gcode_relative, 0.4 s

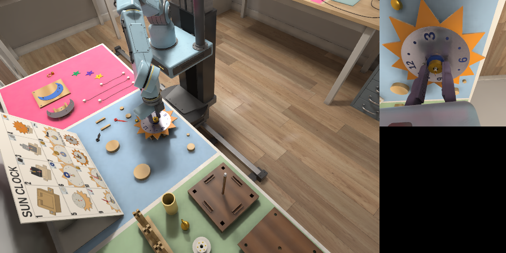R 447 491 863, 0 0 -100, -100 -9 0, 25. Base. Camera 696 1041 1525, -36 -50 -79, -76 65 -6

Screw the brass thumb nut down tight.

G91 G1 X2.8 Y9.0 Z-0.2 A0.5 B-0.1 C-48.1 S14.9
